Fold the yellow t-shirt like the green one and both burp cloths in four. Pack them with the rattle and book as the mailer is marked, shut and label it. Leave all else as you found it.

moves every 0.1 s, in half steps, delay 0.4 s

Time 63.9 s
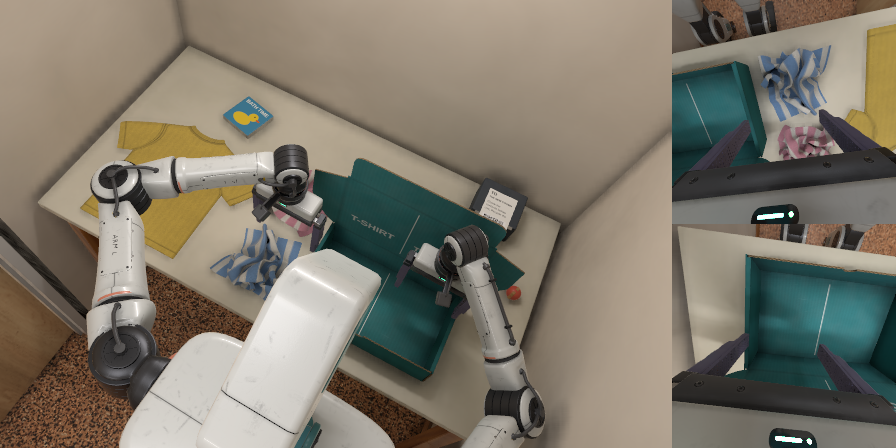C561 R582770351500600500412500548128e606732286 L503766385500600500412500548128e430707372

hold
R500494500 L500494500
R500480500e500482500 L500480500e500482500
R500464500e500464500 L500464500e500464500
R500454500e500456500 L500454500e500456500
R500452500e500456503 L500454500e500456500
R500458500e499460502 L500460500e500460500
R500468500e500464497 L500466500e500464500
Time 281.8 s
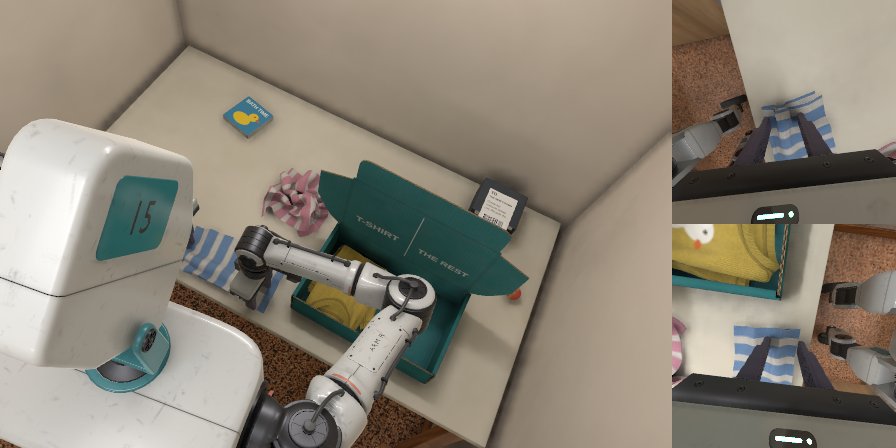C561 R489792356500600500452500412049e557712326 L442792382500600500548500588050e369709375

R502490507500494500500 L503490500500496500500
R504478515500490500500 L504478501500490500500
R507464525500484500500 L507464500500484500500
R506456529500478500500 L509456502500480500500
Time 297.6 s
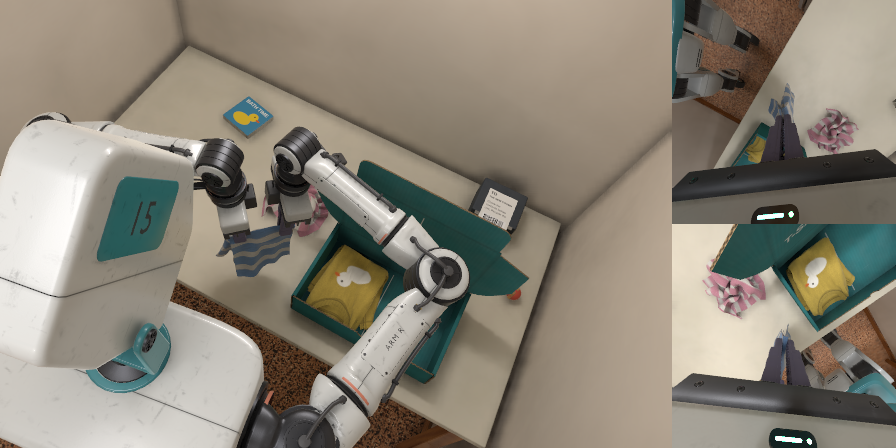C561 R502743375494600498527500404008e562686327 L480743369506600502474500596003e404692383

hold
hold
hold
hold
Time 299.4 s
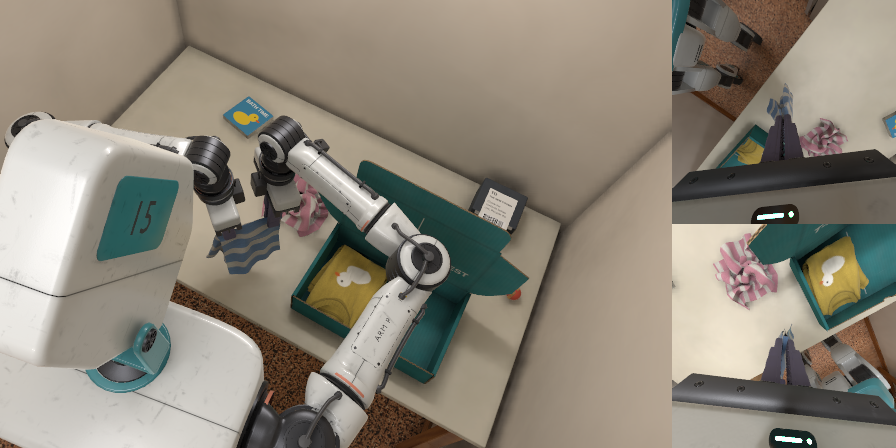C561 R493743381494600497541500409009e555685332 L473743371506600503459500591003e398693383

R455518527502466501500 L471518506502464501500
R461518523502466501500 L475518504500466500500
R464522518503470500500 L479522502500470500500
R465526517501474498500 L483526503500474500500
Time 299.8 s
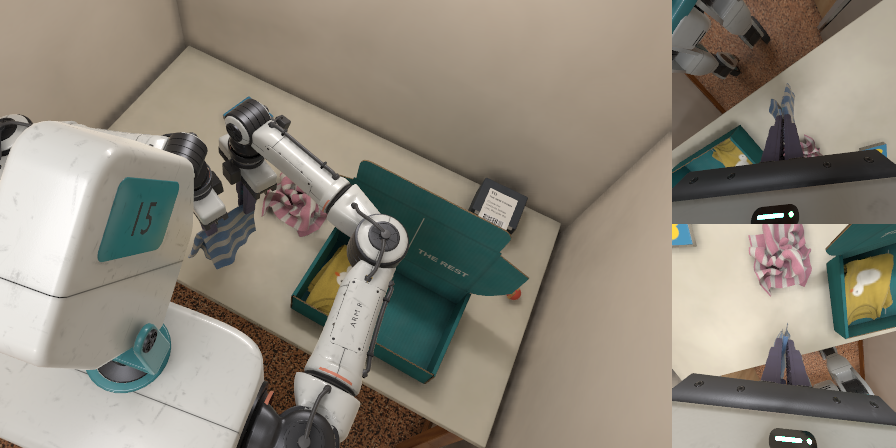C561 R479746390495600495567500425009e536686341 L462747374505600504434500575003e386695382

R473532513500478500500 L487532501500478500500
R480536507502480501500 L494536498500480500500
R497538500503486502500 L506538495500486503500
R516538492504494505500e538518493 L517538490502494507500e529510504
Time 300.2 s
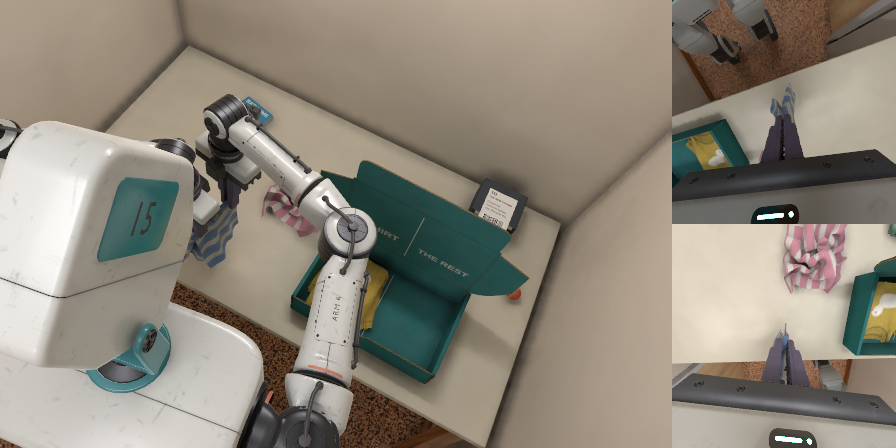C561 R471751394497600495581500441009e527688343 L458751375504600505419500559003e383697381

R531538485504500508500e557518490 L529536484505498506500
R537538480504502508500 L537536480505500506500
R537538480502500507500 L535538479502500507500
R537536480502500507500 L535536479502500507500
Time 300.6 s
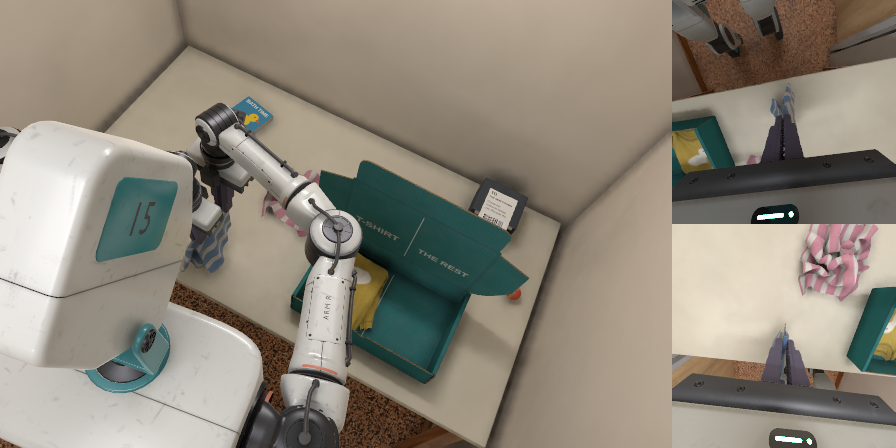C561 R469760394496600496588502453009e525693344 L458760374500600506412498548003e384701381

R537536480502500507500 L537536480504500505500
R537536480502500507500 L537536480504500505500
R537536480504500508500 L535536479504500505500
R537536480505500506500 L535536479505500506500
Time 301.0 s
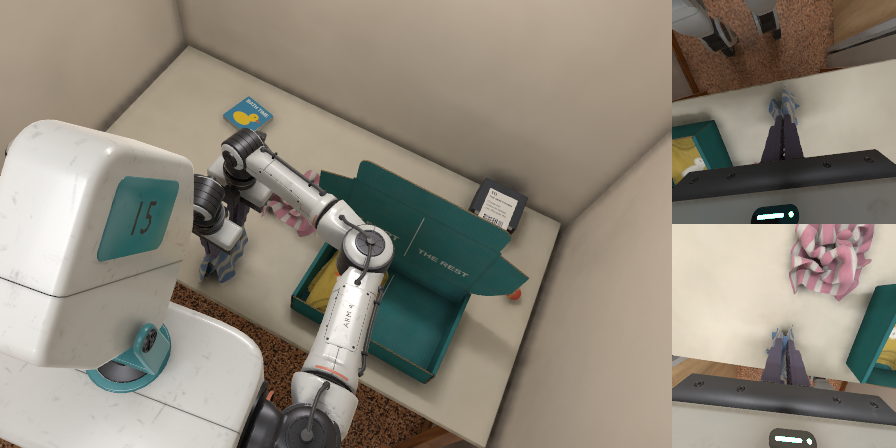C561 R476767390490600498588508452009e536697341 L465767370496600508412492548003e393704382

R536536482504500508500 L537538480504500508500
R534538480504500508500 L536538482504500508500
R534536480504500508500 L534536480505500506500
R533534482504500508500 L533534479505500506500
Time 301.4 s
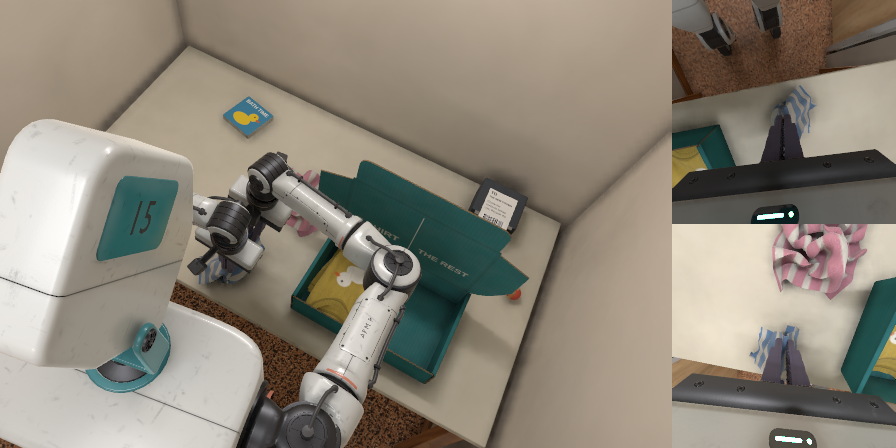C561 R485777385484599502587515453008e551704333 L474777365490599512413485547003e409710380

R532532484502500507500e534510468 L533532482504500505500
R529530484504500505500 L531528485504500505500
R524522488502500504500 L524522488502500504500
R517516490500500503500 L516516489502500504500
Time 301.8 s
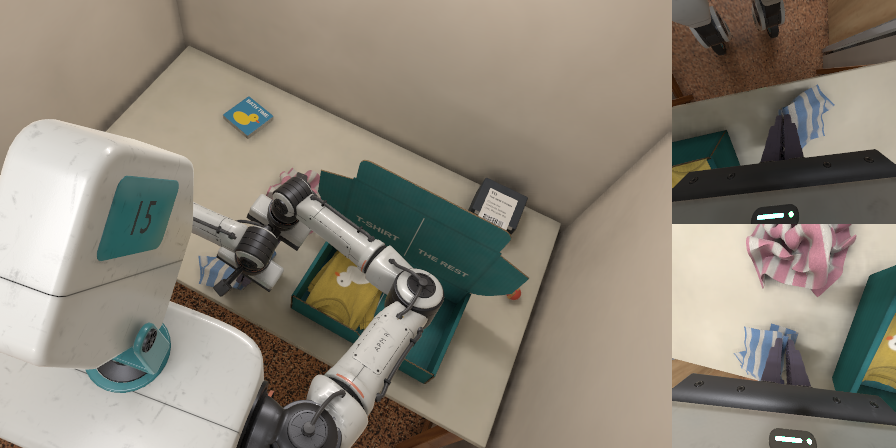C561 R493785381478597505586522453008e560709325 L482785361484597515414478547003e422714375

R508508496 L508508496
hold
L500500500
hold
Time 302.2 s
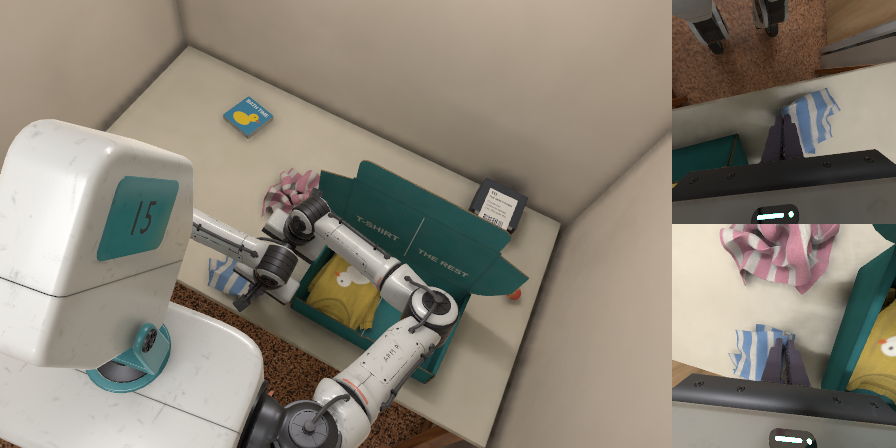C561 R498790378475597507585525454008e565710320 L487790358480597517415475546003e429716371

L500500500500500500511
hold
L500498500500500500525
L500496500
L500496500
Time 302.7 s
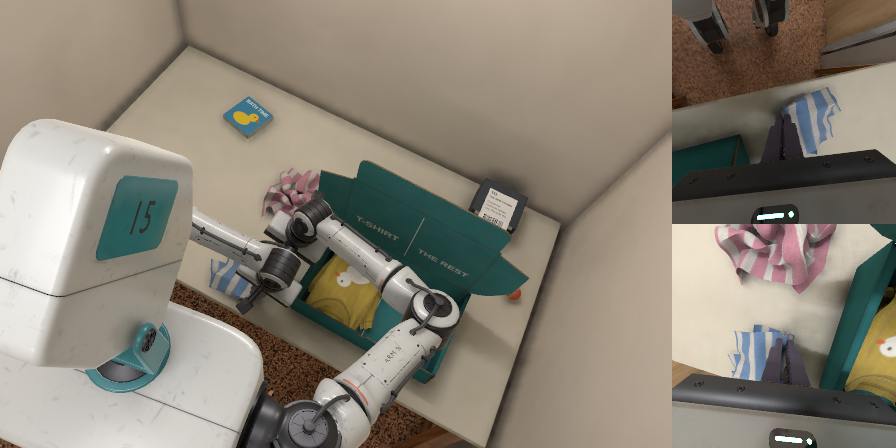C561 R499790378475597507585525454008e566711319 L488790358480596518415474546003e431716370

hold
hold
L500480500498500496505e493486510
L497462500496500492512
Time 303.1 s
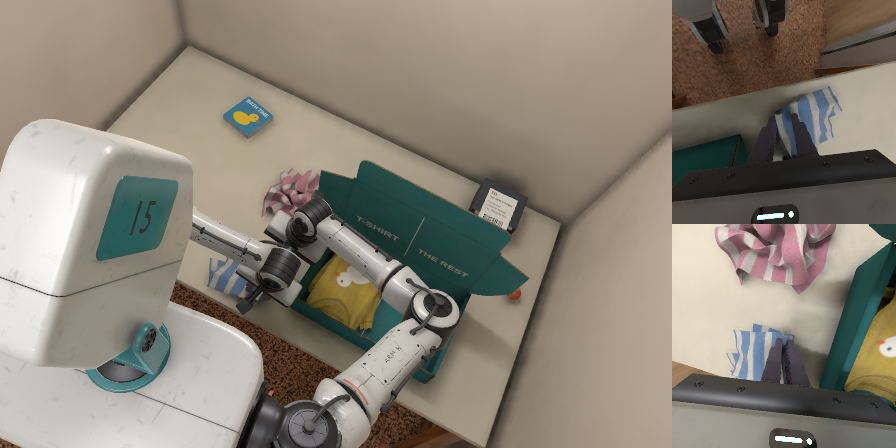C561 R499790378475597507585525454008e566711319 L488790358480596518415474546028e431716370

L493456502493504490500
L485460507491508488500
L474470515491518488500
L461482526490528490500
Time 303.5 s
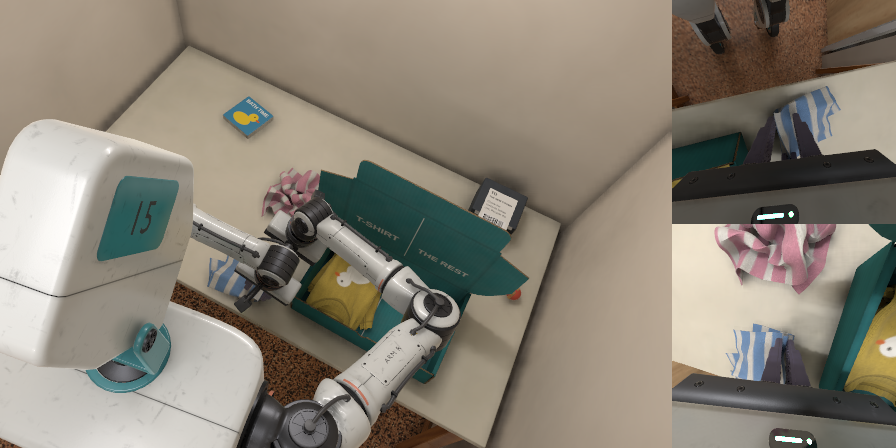C561 R499790378475597507585525454008e566711319 L488787358482597517415476547040e430715371

L450490535487530491500
L447492538487530491504
L455494534490532493500
L467498528492534494500
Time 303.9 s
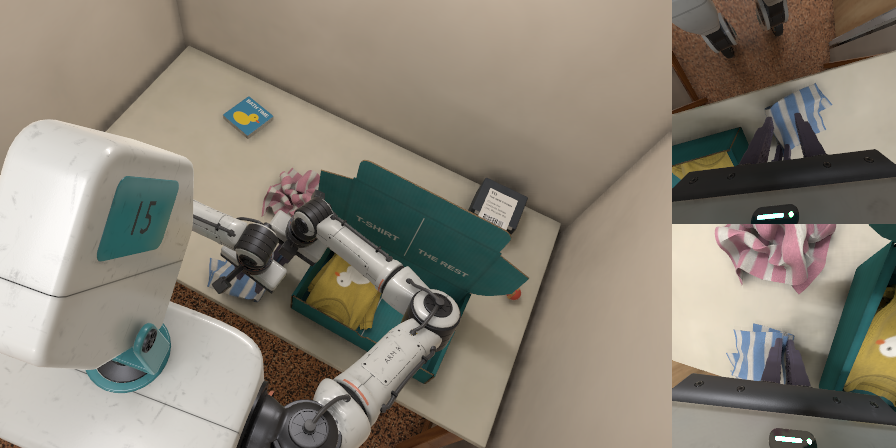C561 R499790378475596507585526454008e566711319 L482779361494599511420489559040e415711378

L479500522495534496500
L487502518497534500500
L491504518499534502500e493488502
L493506520500534503500e495486504
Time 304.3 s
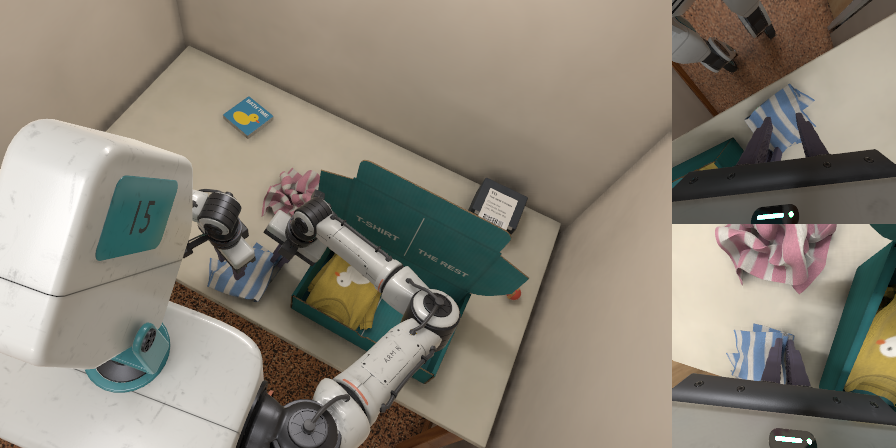C561 R499790378475597507585525454008e566711319 L473777368501600504435498576044e400709380

L493506520500534503500
L496506519500536503500
L499508519499536502500
L501510516499534502500
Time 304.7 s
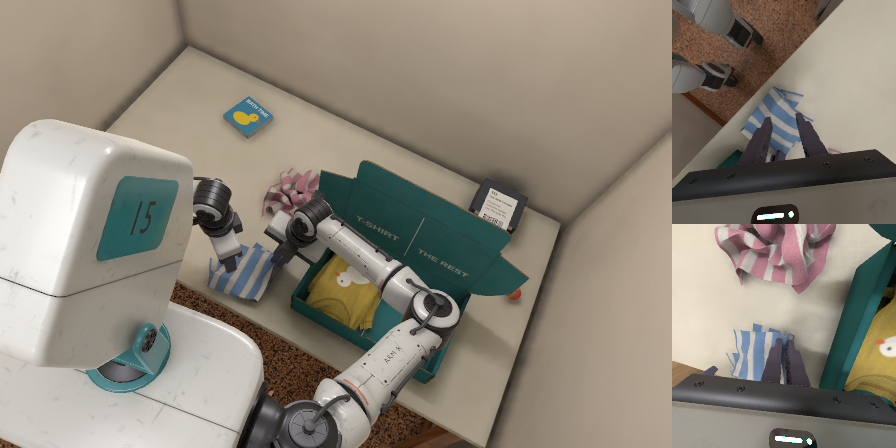C561 R499790378475597507585525454008e566711319 L470778373502600501460500592044e394707381

L502510514500534503500
L502510514502536501500
L505512514500536500500
L506516512500534500500
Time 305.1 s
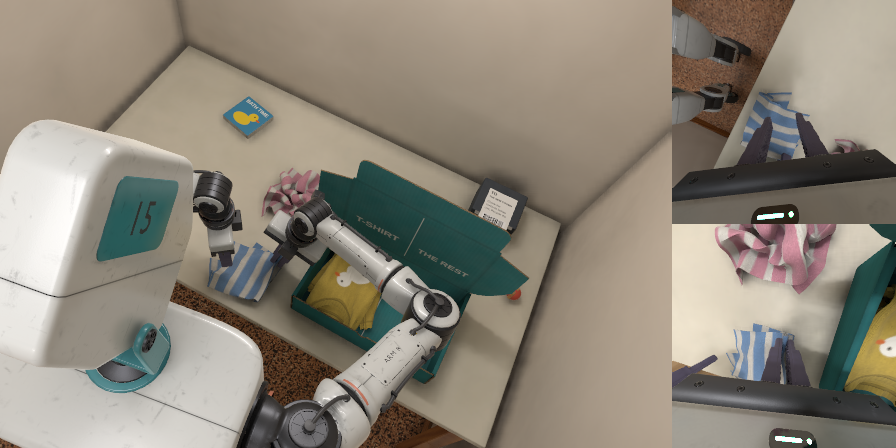C561 R499790378475597507585525454008e566711319 L469779377501600500483500599044e394706381

L507520510500534500500
L507524510500534500500
L506520509500528500500
L505514506500518500500
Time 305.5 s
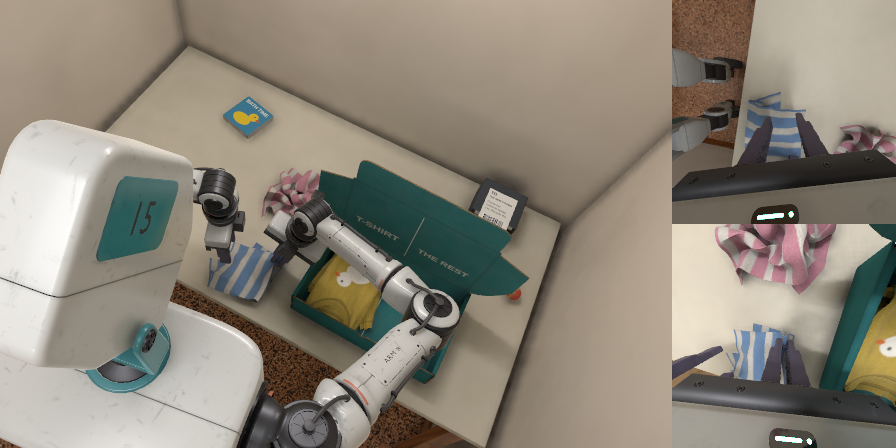C561 R499790378475597507585525454008e566711319 L470783380500600500514500599044e396706381

L503508502500510500500
hold
hold
hold
